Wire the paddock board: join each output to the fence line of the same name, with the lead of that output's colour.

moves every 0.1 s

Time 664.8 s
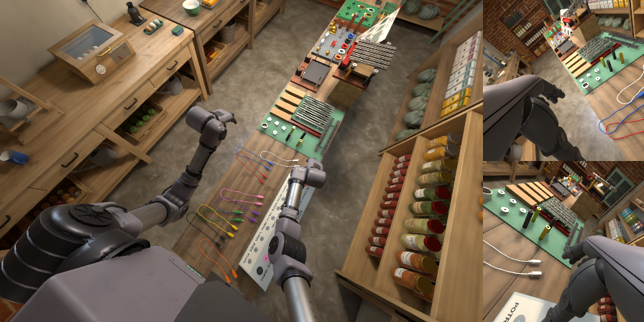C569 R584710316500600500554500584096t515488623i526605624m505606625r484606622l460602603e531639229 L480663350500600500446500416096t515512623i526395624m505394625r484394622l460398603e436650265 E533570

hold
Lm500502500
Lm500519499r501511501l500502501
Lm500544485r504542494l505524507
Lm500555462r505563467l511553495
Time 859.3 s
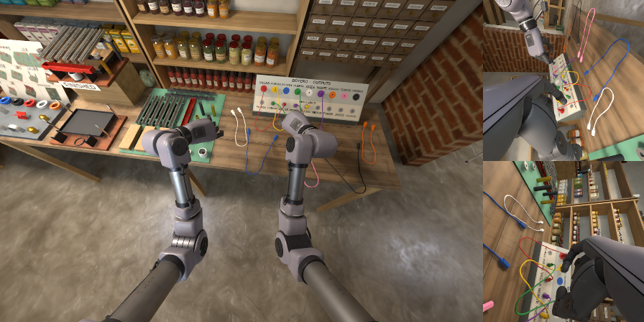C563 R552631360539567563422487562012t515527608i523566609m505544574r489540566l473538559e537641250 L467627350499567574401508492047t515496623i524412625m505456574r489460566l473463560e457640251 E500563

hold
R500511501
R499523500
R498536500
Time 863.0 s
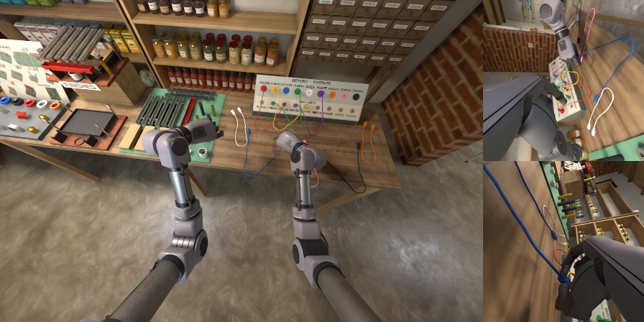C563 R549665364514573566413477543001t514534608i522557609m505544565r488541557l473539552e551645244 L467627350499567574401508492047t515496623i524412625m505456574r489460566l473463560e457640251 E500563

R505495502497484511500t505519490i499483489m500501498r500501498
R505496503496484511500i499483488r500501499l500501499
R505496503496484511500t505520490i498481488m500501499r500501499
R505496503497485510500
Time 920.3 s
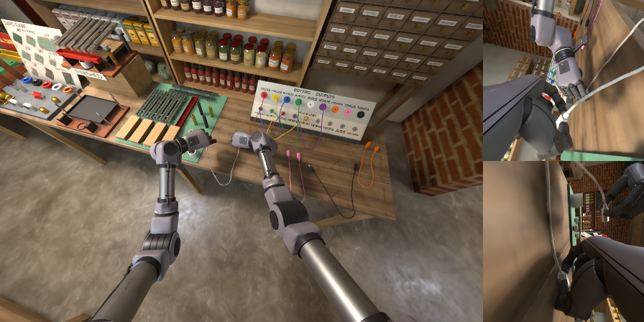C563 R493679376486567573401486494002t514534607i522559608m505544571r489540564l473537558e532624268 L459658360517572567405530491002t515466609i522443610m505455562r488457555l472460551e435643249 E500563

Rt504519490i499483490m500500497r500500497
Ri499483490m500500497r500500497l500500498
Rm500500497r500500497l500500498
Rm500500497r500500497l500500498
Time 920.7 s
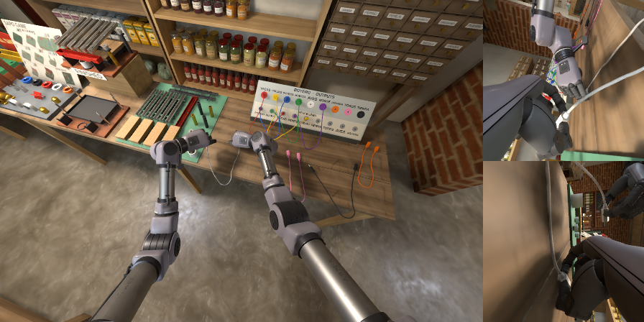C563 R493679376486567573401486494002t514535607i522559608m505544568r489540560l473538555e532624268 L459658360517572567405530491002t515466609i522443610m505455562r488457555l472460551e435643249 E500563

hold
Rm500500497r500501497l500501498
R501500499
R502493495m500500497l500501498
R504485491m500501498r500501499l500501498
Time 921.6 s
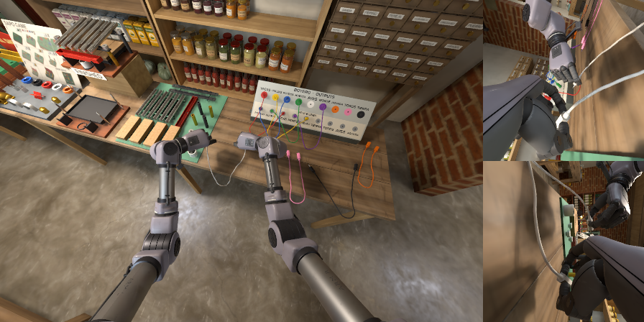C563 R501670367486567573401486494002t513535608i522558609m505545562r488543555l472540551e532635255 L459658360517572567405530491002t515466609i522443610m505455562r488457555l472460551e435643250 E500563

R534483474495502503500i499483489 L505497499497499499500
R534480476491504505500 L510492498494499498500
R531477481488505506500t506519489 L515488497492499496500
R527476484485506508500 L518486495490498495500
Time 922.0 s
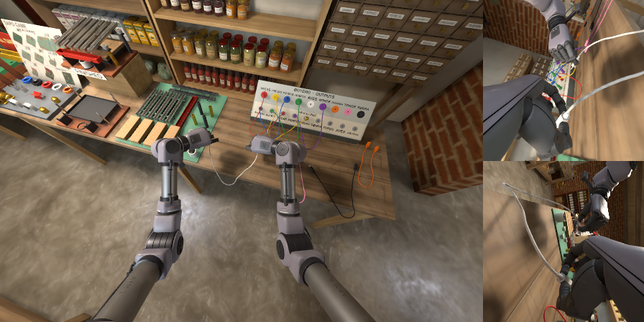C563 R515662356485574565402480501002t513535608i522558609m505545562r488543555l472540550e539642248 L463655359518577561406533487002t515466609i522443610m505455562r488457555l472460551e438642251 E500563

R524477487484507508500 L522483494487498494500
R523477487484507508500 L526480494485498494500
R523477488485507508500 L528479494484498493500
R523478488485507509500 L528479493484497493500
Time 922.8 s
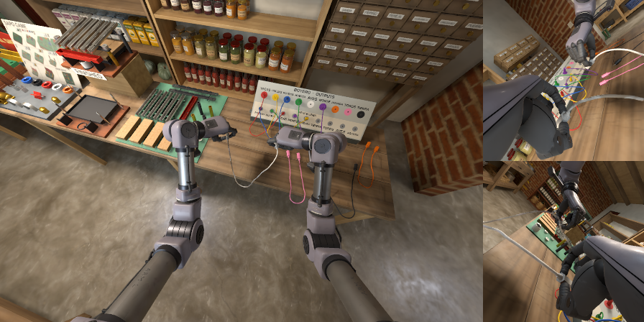C563 R535643343475592531413465535002t514535608i522558609m505545562r488543555l472540550e561641250 L486639351532592524415539464002t515466609i522443610m505455562r488457555l472460551e455634260 E500563

R523479487485506509500t505508496i499493496 L527480493484497493500
R523479487484507509500t504510495i499492496 L527480493484497493500
R523479487484507508500t503509495i499493496 L528480493484498493500
R522480488485507508500 L526481494485498493500
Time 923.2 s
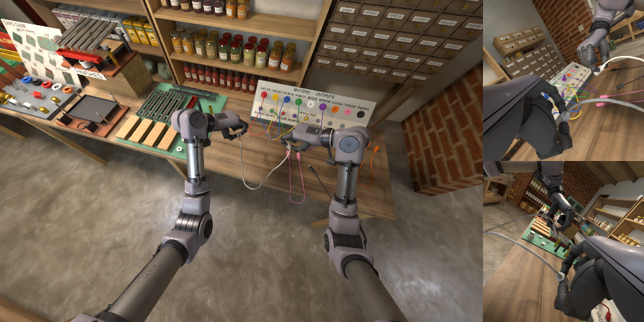C563 R544634336466593513422464551003t516534608i522558609m505545562r488543555l472540550e577638250 L498630347541591503421537451002t515466609i522443610m505455562r488457555l472460551e463629264 E500563

R518484491488505507500 L519486495489498494500
R513489492491504505500 L512492496493499496500
R509492494493503504500 L509494497494499498500
R507494496495502503500 L507495498495499498500
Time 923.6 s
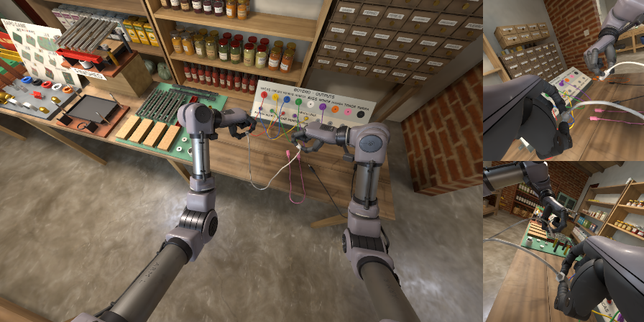C563 R550628332459591502428466561003t516534608i522558609m505545562r488543555l472540550e587634249 L505626345546588492424535445002t515466609i522443610m505455562r488457555l472460551e466626265 E500563

R505496498 L505497499
hold
R499500500
hold
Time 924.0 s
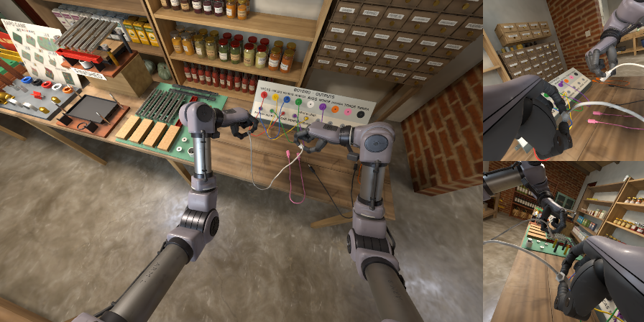C563 R551627331457591500429467563003t516534608i522558609m505545562r488543555l472540550e589633249 L506625345547588490425534443002t515466609i522443610m505455562r488457555l472460551e467626265 E500563

hold
hold
hold
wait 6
B503498497
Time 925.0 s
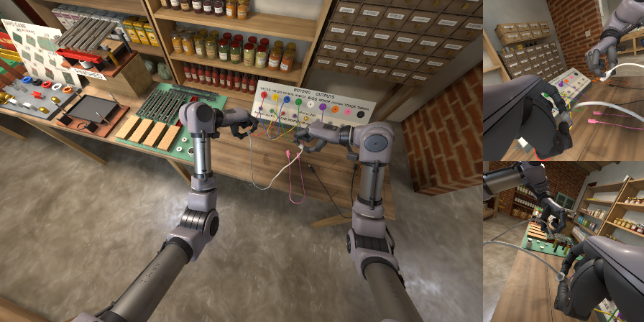C563 R551627332458591500429467562003t516534608i522558609m505545562r488543555l472540550e589633249 L506625345547588490425534444002t515466609i522443610m505455562r488457555l472460551e467626265 E500563

B512494491
B525489482
B536483473
B545478465
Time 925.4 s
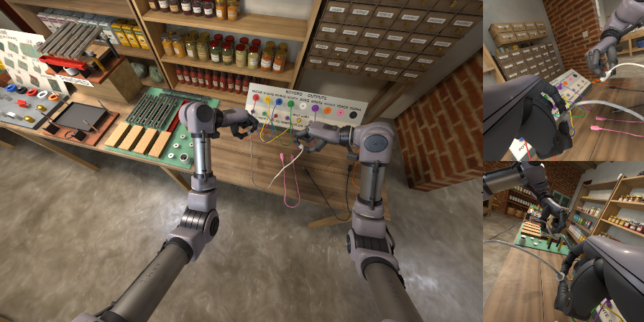C563 R551627331457591500429467563003t516534608i522558609m505545562r488543555l472540550e589633249 L506625345547588491425534443002t515466609i522443610m505455562r488457555l472460551e467626265 E500563

L501499501 B553475460
B555473458
B557472457
B555473458
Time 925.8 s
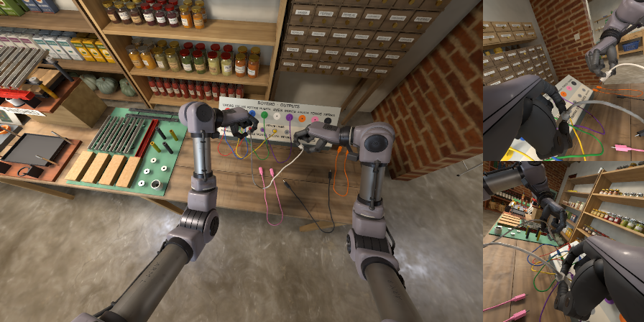C563 R551627332457590500429467562003t516534608i522558609m505545562r488543555l472540550e589633248 L506625345547588490425534444002t515466609i522443610m505455562r488457555l472460551e467626265 E500563

B550476462
B542479467
B534483474
B523489482
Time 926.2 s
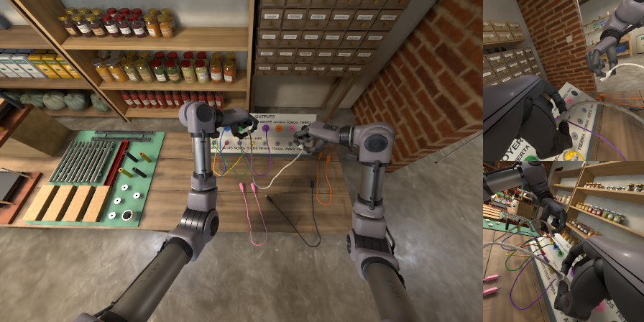C563 R551627332457591500429467562003t516534608i522558609m505545562r488543555l472540550e589633248 L506625345547588490425534444002t515466609i522443610m505455562r488457555l472460551e467626265 E500563

B510496492
hold
hold
Rt501509495i499494497
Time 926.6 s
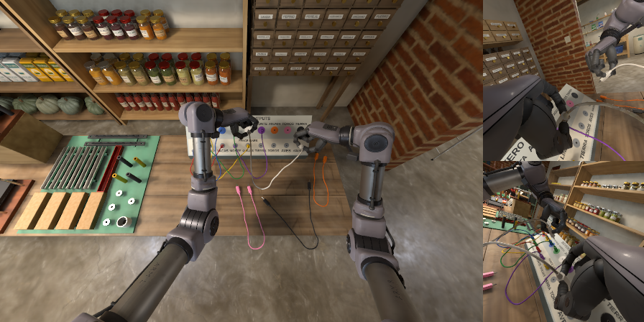C563 R551627331457590500429467562003t516534608i522558609m505545562r488543555l472540550e589633249 L506625345547588490425534443002t515466609i522443610m505455562r488457555l472460551e467626265 E500563

hold
hold
hold
hold
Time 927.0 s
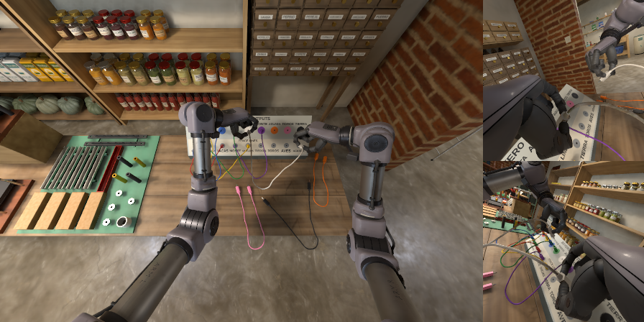C563 R551627332458591500429467562003t514534608i522558609m505545562r488543555l472540550e589633249 L506625345547588490425534444002t515466609i522443610m505455562r488457555l472460551e467626265 E500563

hold
hold
hold
hold
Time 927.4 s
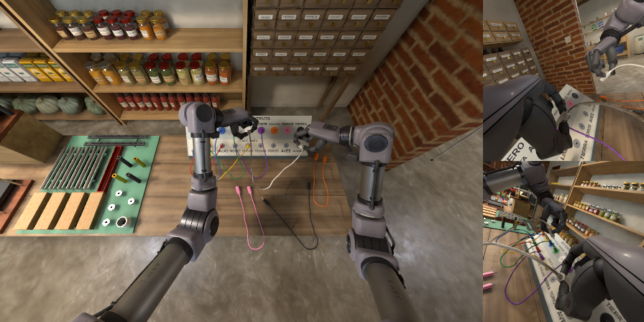C563 R551627332458591500429467562003t514534608i522558609m505545562r488543555l472540550e589633249 L506625345547588490425534444002t515466609i522443610m505455562r488457555l472460551e467626265 E500563

R500512506499500501500 L500508507500499500500
R500526513497499501500 L501518515499498500500
R498537519495498502500 L501525522498498501500
R498544523495498502500t503511495i499491496 L501529526499497501500t502489495i499511493
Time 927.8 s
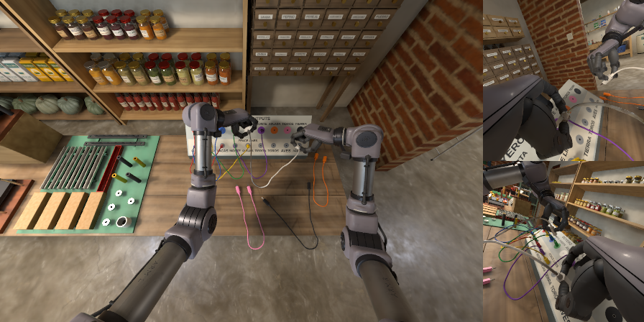C563 R551637336456590495429468563003t514534608i522558609m505545562r488543555l472540550e584634251 L506632350547588490426533441002t515466609i522443610m505455562r488457555l472460551e465624267 E500563

R500543524495499501500t504513494i499489495 L501527524t502487494i499513492
R500536521497499501500t504515492i499488493 L501522518500498500500t503485492i499514490
R500528518t505517491i499486492 L500518515t504483492i499516489
R500519515t505518489i499484490 L500513513t504481490i498518487
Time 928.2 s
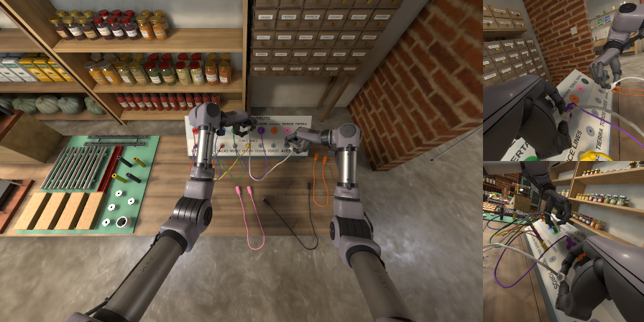C563 R551653345454588490428469563002t514535608i522558609m505545562r488543555l472540550e578631259 L507642359547588490427532439002t514466608i522443609m505455562r488457555l472460551e462620272 E500563

R500510508t505519489 L500507507
R500503503t505517490i499485491 Lt504485493i499515490
Rt505515491i499487492 L500501500t504490496i499511493m500499499l500499499
Rt505510495i499491495l500501500 Lt505492497i500509495l500499500
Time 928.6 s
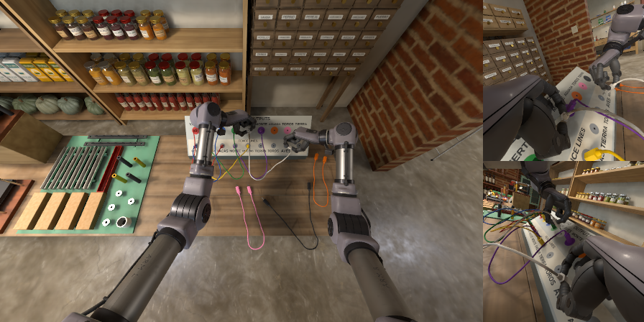C563 R551655347454588490428470563002t513535607i522558609m505545562r488543555l472540550e576630260 L507643361547588491428533439001t513465608i522443609m505455562r488457555l472460550e462619273 E500563

R500500500499500500500t505508496i500493497 Li499509494
Lm500500501
hold
hold
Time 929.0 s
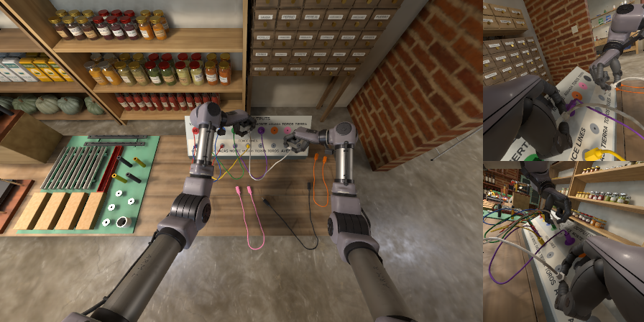C563 R551656347454588490428470563003t515534608i522558609m505545562r488543555l472541550e576630261 L506643361547588491428533439002t515466609i522443609m505454562r488457555l472459551e462619273 E500563

hold
hold
hold
hold
R499503502500501499500 L500503502499500500500
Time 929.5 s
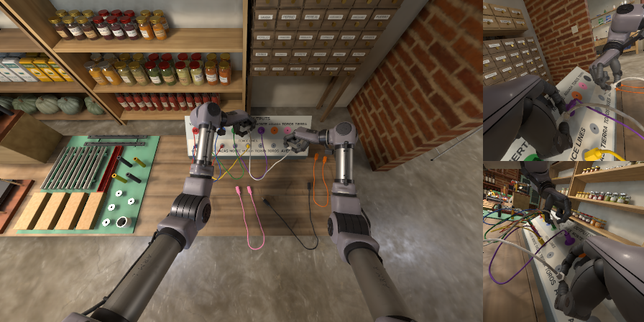C563 R551656347454588490428470563003t515534608i522558609m505545562r488543555l472541550e576630261 L507644361547588491428533439003t515466609i522443609m505454562r488457555l472459551e462619273 E500563

R499506505 L501506503
R499506506 L500506504
R500505505 L500505505
R500504503 L500504504
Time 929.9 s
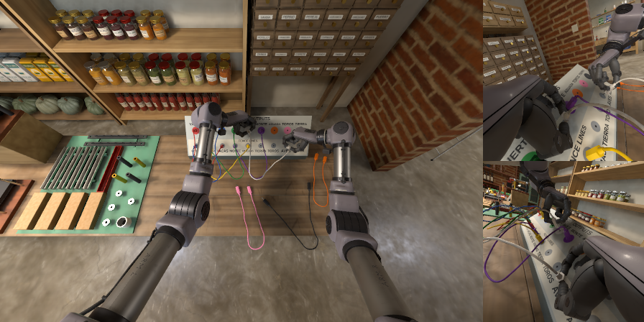C563 R551658349455589490429471564003t515534608i522558609m505545562r488543555l472541550e575629262 L507646363547588490428532439003t515466609i522443609m505454562r488457555l472459551e461617274 E500563

R500503503501501499500 L500503503500500501500
R500502503504502497500 L500503502503498502500
R500502503507503496500 L500502502507496504500
R501502502507504496500t502510495i500492496l500499500 L500503502508496504500
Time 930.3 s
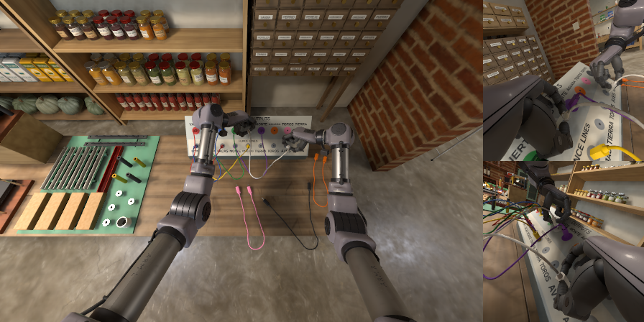C563 R551659351458591496429470564003t516534608i522558609m505545562r488543555l472541550e574631261 L507647364545589496428533439003t516466609i522443609m505454562r488457555l472459551e462619273 E500563

R501503502506503497500t501512494i499490495 L500502503507497504500t501489495l500501500
R500503504504502498500t502514492i499488493 L499503504t502487494i499511493m500501500
R500503504t502516492i499487492 L499503504t502485493i499513492
Rt503517491i499485490 Lt503483491i499515490
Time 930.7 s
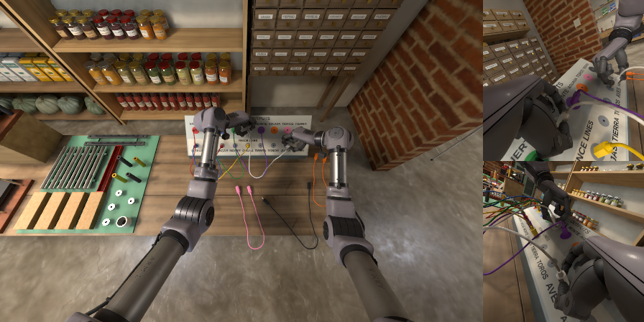C563 R551660352460592503430468564002t516534607i522558609m505545562r488543555l472540550e573633259 L507648365542591502429534439002t515466609i522443609m505455563r488457555l472460551e464620271 E500563

R501502502t503519490i499483489 Lt503481490i499517489
Lt503479489i499518488
hold
Rt502514493i499487492 Lt502484492i499514491
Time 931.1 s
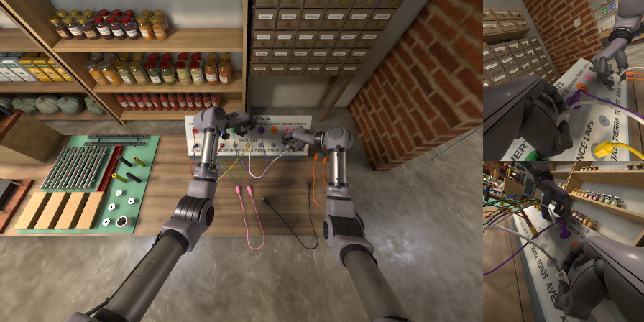C563 R551660352460592503430468564002t516535607i522558609m505545562r488543555l472540550e573633259 L507648365542591502429534439002t515466609i522443609m505455562r488457555l472460551e464620271 E500563

Rt501505498i500495498 Lt501495498i500505498
Rt500499500i500501500 L500500501t500501500i500499500
R500500500
R500499500t500499500i500501500 L501500499t500501500i500499500
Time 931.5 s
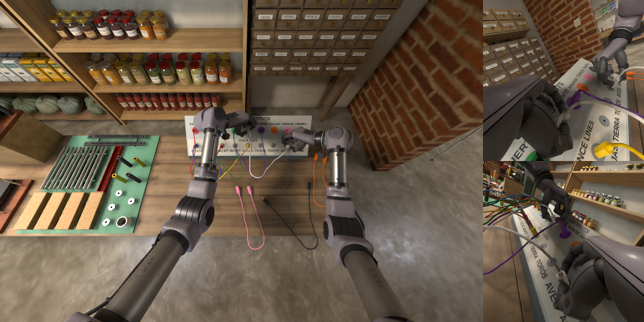C563 R551660352461592503430468564004t516534607i522559610m505545562r488543555l472540550e573633259 L507648365541591502429534439004t515468609i522442609m505455562r488457555l472460551e464620271 E500563

R500497497501500500500t500499500i500501500 L500497497t500501500i500499500
R500494493t500497500i500503500 L500494494500500501500t500503500i500497500
R499492489502499501500t500497500 L500492492501499501500t500504500i500496500
R499491489t500498500m500499502r500499502l500499501 L501492491t500502500m500500502r500501502l500501501
